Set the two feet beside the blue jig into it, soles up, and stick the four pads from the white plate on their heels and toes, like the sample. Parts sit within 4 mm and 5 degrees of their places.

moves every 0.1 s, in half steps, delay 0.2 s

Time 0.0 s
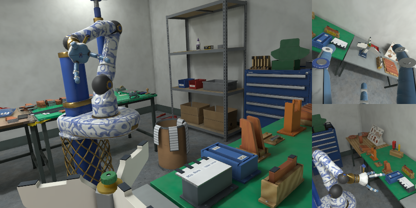C512 R436497461550536421415502447142t500418647i571541647m429541647e443453580

hold
B503499500
B510497500
B521495500
B531493500
B539490500
B543489500
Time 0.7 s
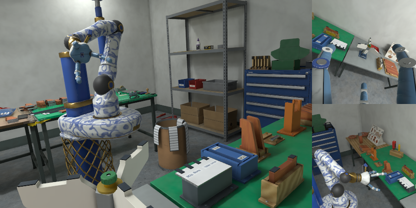C512 R438497459550536421415502447142t500418647i571541647m429541647e446453577

B545488500
B546488501
B544489501
B538491500
B530492500
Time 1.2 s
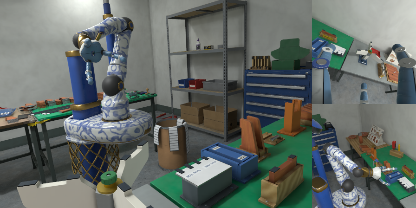C512 R456497440550537421415502447142t500418647i571541647m429541647e462453560

B521494500
B511497500
hold
hold
hold
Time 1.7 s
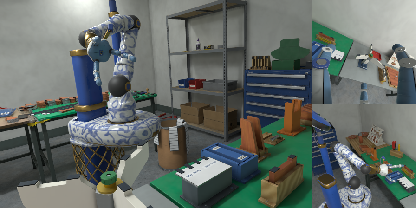C512 R465497431550537421415502447142t500418647i571541647m429541647e472453550

hold
hold
hold
hold
R505502494
R516504485501498498500
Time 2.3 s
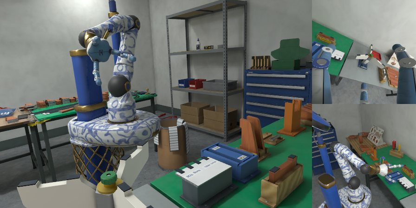C512 R465497432550537421415502447142t500418647i571541647m429541647e472453550

R534508473504496498500e472488486
R552514461507494495500e459484480
R573522455508494497500e451482471
R589528455511496499500e452482469
R606532463513498503500e451484468
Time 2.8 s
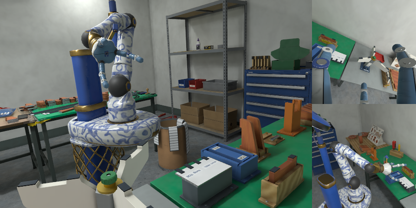C512 R471498427552538424417504445142t500418647i571541647m429541647e467451547

R623532474512498505500e455486464
R640534488510498506500e460486458
R651536509509498508500e468486451
R657538533509496508500e476488448
R659536558508496509500e488490447
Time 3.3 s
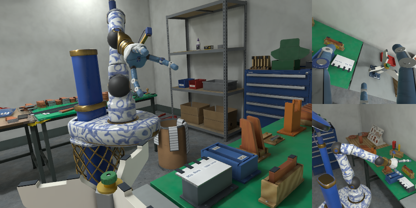C512 R504508419553548430418508444142t500418647i571541647m429541647e455447537

R652534578506496508500e499492449
R637528595502496507500e508494454
R615528605502496507500e513498464
R596520607500496506500e518500470
R574518601500498506500e518500476
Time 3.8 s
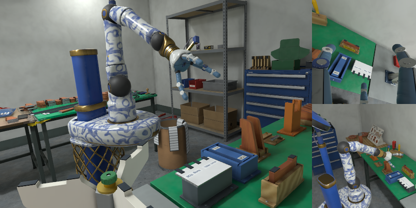C512 R541517437550555434419504442142t500418647i571541647m429541647e453444524

R555512590499498504500
R538510572499496504500
R523506549
R510502525
R503500508
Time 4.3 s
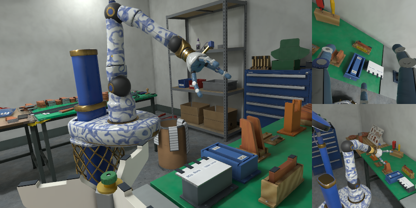C512 R557521460549557434420500440142t500418647i571541647m429541647e457444518

hold
hold
R503512503498500499500t500504500i496498500m504498500
R508526507494500498500t500510500i492495500m508495500
R518548513490500494500t500512500i490494500m510494500
R524566518487500491500t500510500i491495500m509495500
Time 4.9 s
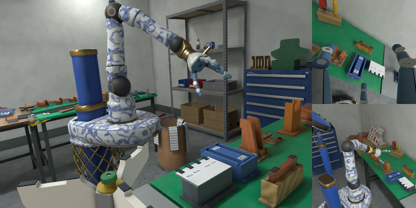C512 R558522462549557434420500440142t500419647i570540647m430540647e459444518

R532580525484500488500t500507500i491495500m509495500
R535586527482500487500t500505500i491495500m509495500
R537590527482500484500t500505500i491495500m509495500
R536592529482498484500t500506500i491495500m509495500
R536592529481498486500t500507500i491495500m509495500
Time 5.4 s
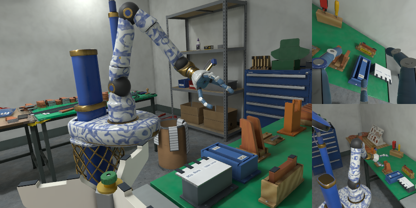C512 R563537466553546429420499440116t500433647i557533647m444533647e479449504

R535594527481500486500t500508500i490494500m509494500
R535594527481500486500t500508500i490494500m510494500
R533592529482500487500t500508500i490494500m510494500
R530586526482500487500t500508500i490494500m510494500
R529576522484500488500t500508500i490494500m510494500
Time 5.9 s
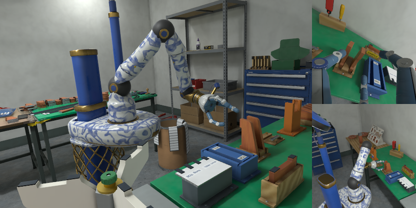C512 R574563474558525422420500440085t500445647i541524647m458524647e515473497

R522558517488498492500t500510500i495497500m505497500
R514540512492498493500t500512500i496498500m504498500
R508522507m502499499
R505512504498500499500t500506498i490494497m510494497
Rt500503500i499499500m501500500
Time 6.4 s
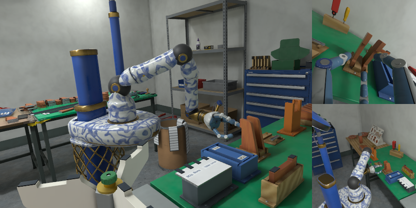C512 R581580479560510420420500440058t500459647i530517647m470517647e531497502

R500502500t500505499i496498499m504498499
Rt500502501i504502501m496502501
Rt500501500
hold
hold
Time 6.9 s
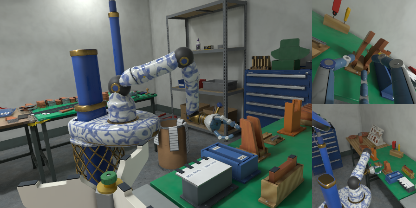C512 R581581480560509420420500440046t500467646i525515646m474515646e532500503

R507496492t500503500i497499500m502499500
R517492483t500505500i495498500m504498500
R529490470502498501500
R537488460503498503500t500501500i499499500m501500500
R538492456t500505499i493496498m507496498
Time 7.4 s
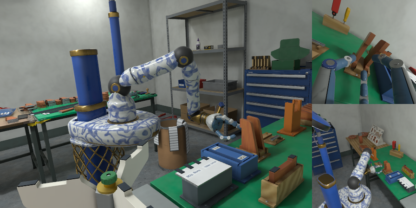C512 R584580477560509420420500440043t500471646i525515647m474515646e532499502

R534498458t500502500i498499500m502499500
R527502465t500507500i494496500m506497500
R518502476500498500500t500511501i492495501m508495501
R508502488t500511500i490494500m509495500
R504500495t500508500i496498500m507496500
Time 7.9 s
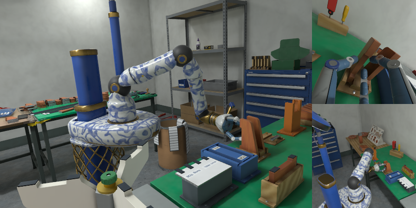C512 R592580467560511421420500440031t500476646i520512646m479512646e530498497

Rt500508495i489493493m510494494
Rt500517490i480486485m518488487
Rt500521486i476483480m522485482
Rt500523486i483484485m517486486
R498498499t500525485i486483488m515485488
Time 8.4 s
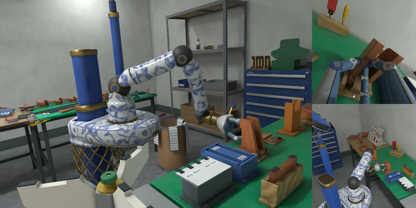C512 R593580466561511421421500439010t500483646i506508642m492508642e530498497

R497486500i487483489m514484488
R499470502t500524487i488482489
R500450500502500501500
R501436498506500502500t500524486i489481488m514483488
R500426497513502509500
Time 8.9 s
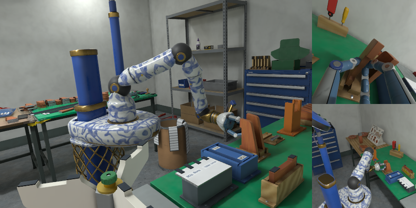C512 R593576467561511421421500439009t500483646i505508642m493507642e529496497

R498424499522502517500t500525485i490481489m513483488
R500422500529500522500
R500424500530498523500i490481489m511482488
R501424498530500523500
R501424498530500523500t500526485i491481490m511482489
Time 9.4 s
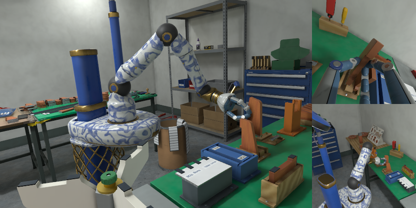C512 R593558466558532425421500439008t500482646i505507642m493507642e515474495

R501424498530500523500
R498426496532498525500t500526484i493480490m510482489
R489438485533498523500
R478454473531500522500
R464474459532500525500t500527484i494480491m509482490
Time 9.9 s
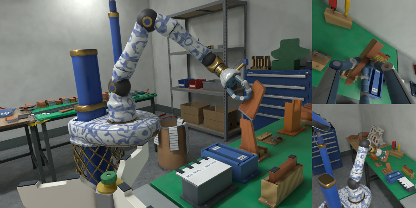C512 R593539466548562438421499438008t500482646i505507643m493506643e496458496

R455488448532498525500
R450500441532498525500i495480491m508482490
R449508440532500525500
R448522441532500525500t500528483i496480491m507481490
R449536443532500525500
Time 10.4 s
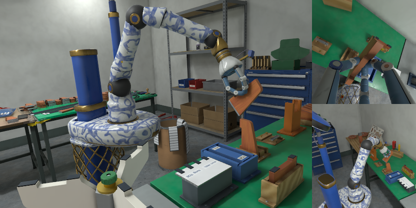C512 R582535455533585458422500438008t500482646i505506643m493506643e485455489

R449556443532500525500
R452570443532498525500
R452576443532498525500
R452576445530500523500i497480492m506481491
R455574448527500524500
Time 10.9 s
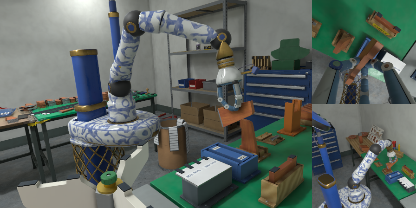C512 R569548440514598484422501437008t500482646i505506643m493506643e484463472

R460564455523500520500
R469550465518500516500
R480532477512500510500
R489518488508500507500
R495508493
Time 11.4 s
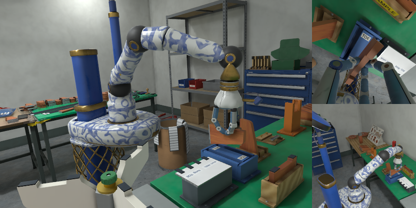C512 R559564430497600505422501437008t500482646i505506643m493506643e488479456

R497502497
hold
Rt500529482i497480493
hold
R500500500
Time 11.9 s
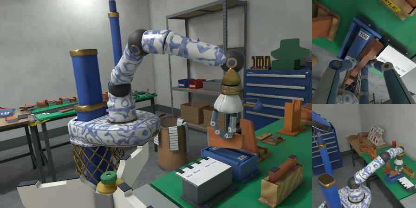C512 R558566428494600508422501437008t500482646i505506643m493506643e489483454

R498508499500498500500
R494518498497496500500
R494526498
R496530499
R499536502
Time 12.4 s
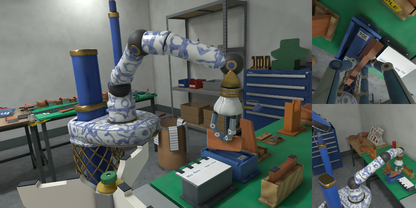C512 R557569428494600507423500436008t500482646i505506643m493506643e489483454

R499538502
R499536502
R497532503
R497526503
R497518503t500523487i496487494m507488493
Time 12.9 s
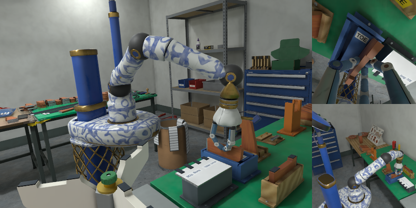C512 R557578428494600507423500436008t500482646i505506643m493506643e490486452

R499510502t500508496i499496498m502495498
Rt500499500i501500500m499500500
Rt500499500i501500500
Rt500499500i502501500m498501500
Rt500499499i502501500m498501500
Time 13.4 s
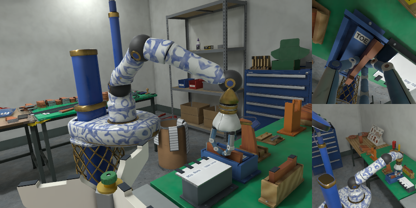C512 R556582428494600507423500436011t500479647i506507643m492507643e490488451

Rt500497499i504502500m496502500
Ri504501500
Rm498501500
Rt500501500i501500500
Rt500502500
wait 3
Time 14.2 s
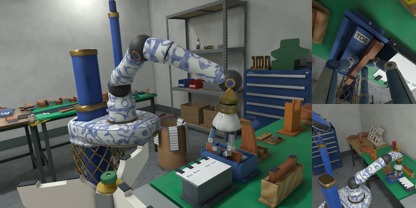C512 R556582428494600507423500436019t500477646i510509643m488509643e490488451

R500486500t500495501i510504502m492504502
R500470500t500497500i509503502m493503502
R500448503498500499500t500492501i514505503m488505503
R501434508494500498500m491504502
R503444524485500490500i507503501m493503501
R503466539476500482500
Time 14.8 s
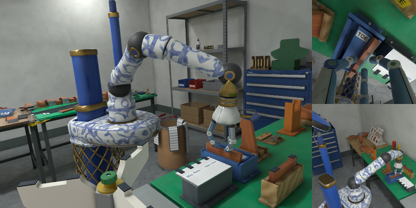C512 R556576428495600506423500436032t500473646i519513645m481512645e489485453

R503480548471502478500i502501500m498501500
R503484548470502477500
R505488549471500475500
R503488548471500475500
R503488548470500477500
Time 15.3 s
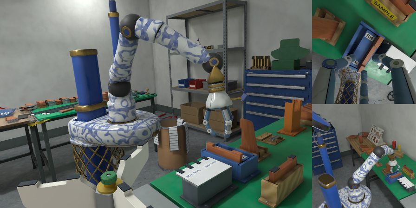C512 R558567437510598485423498437046t500469647i526516646m474515647e482468465

R505488549470500477500
R506488548470500477500
R505490546470502477500
R509498545470502477500
R514504542470502477500
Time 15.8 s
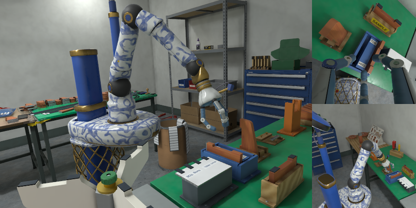C512 R560564450532585459422498437046t500469647i527516646m473516647e482455486

R520510538468502475500
R524516537470500474500
R528518535470500474500
R527522534470500474500
R527524534470500474500
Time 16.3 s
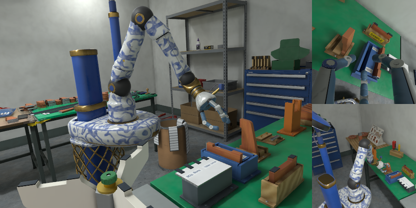C512 R564565460547563439422498438046t500469647i527516647m473516647e490456494

R525524532468500475500
R526524531468502475500
R525528529468502475500
R521532518471500478500
R517536504474500481500
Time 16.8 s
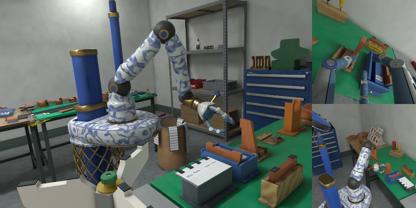C512 R571571468558533425421500439046t500469647i527516647m473516647e512471495

R512534495481502486500
R507526492487502491500
R502516494492500493500
R501508496495498496500
hold
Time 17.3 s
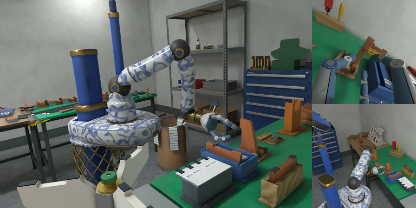C512 R575578469560511421421500439046t500469647i527516647m473516647e528491498

R500500500
hold
hold
R509500489500502500500t500502499i499499500m501499500
R518502479t500506498i494496498m506496498
R527504465500502500500t500503500i498499500m502499500
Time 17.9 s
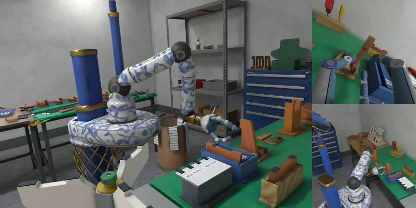C512 R575579469561510421421500439046t500469647i527516647m473516647e529494499

R532506457t500502499i497498499m503498499
R528504461t500509497i489493496m511493496
R522502471t500504501i497498501m503498501
R512500484t500507502i495497502m505497502
Rt500508502i494497502m506497502
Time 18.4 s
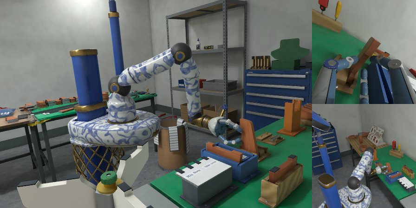C512 R582580460560509420420500440028t500477644i519511644m481510644e529495495

R500500500t500506499i496498499m504498499
Rt500511494i486492492m514492492
Rt500519488i477485483m522486484
Rt500523486i476483481m524484481
R500498500i485485488m516485487
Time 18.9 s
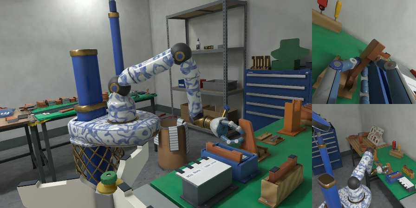C512 R583580458560510421420500440015t500482646i511509644m489508644e528495494

R500486500t500524486i488484490m515484488
R500472500m514484488
R497452500502500501500t500523487i489483490m514483488
R498438499505500504500
R498438496514502512500
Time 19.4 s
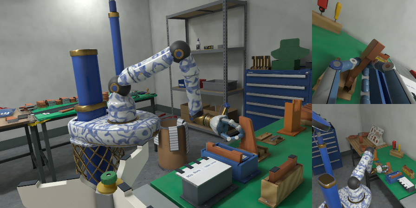C512 R584577458560510421420500440009t500483646i505508642m494508642e527493495

R498448496522502517500i490482489m512482488
R497456495527500521500
R498456496530498523500
R497456495532500525500t500525485i491482490m511482488
R497456495532500525500
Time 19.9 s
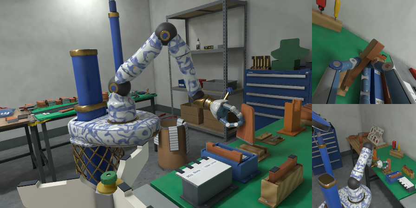C512 R583564458558527423420499440008t500482646i505507642m494507642e514473494

R497458495530498523500i492482490
R498462493530498523500i493482491m510481489
R496470489530500523500
R493478483532500525500
R489488480532498525500i494482492m508481490
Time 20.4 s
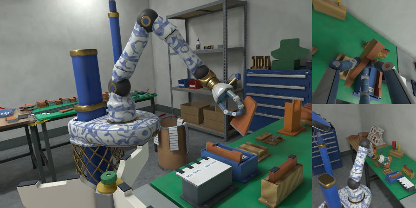C512 R582554457549558435421498439008t500482646i506507642m494507642e496458496

R487496475530498523500
R484504473530498523500t500526484i495481492
R482506472532500525500
R481506470532500525500i496481492m507481490
R482506472532498525500
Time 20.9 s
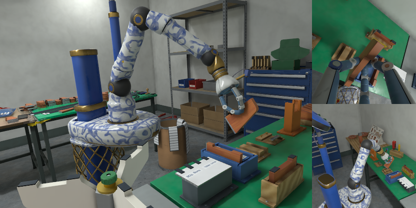C512 R578552451533584456422498438008t500481646i506506643m493506643e490457490

R484508473530498523500t500527484i497481493m506480491
R484510470530498523500
R482520469532498525500
R482530469532500525500
R485542471529500522500e525568440
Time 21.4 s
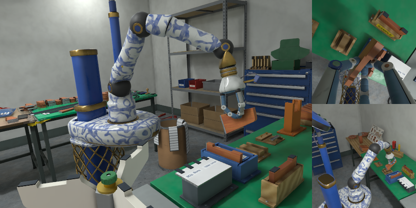C512 R574555444513597481423498436008t500481646i506506643m493506643e490465474

R485546474524500518500e523570443
R487540478518500513500e517558459
R491528487511500509500
R495516493506500505500
R498506496505500504500
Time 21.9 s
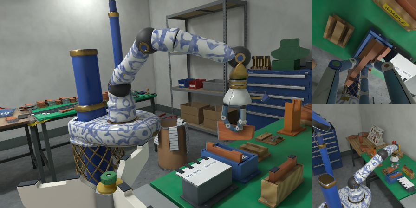C512 R570564438497600502423499436008t500481646i506506643m493506643e496481460

Rt500528483i498482493m506481490
R500500500
hold
hold
R498508499
R498518499497500500500
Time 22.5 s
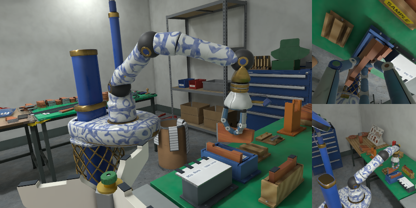C512 R569567437494600506423499436008t500481646i506506643m493506643e498485458

R498528499
R500532500
R498536499
R497538500
R497538503
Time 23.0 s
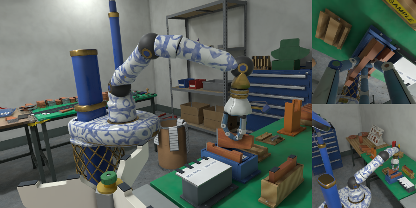C512 R569573437494600505423498436008t500481646i506506643m493506643e498486458

R497534503t500528482
R497526503
R497518503t500522487i496489495m507488493
R497510503t500508497i499496499m502495498
Rt500499500i501500500m499500500
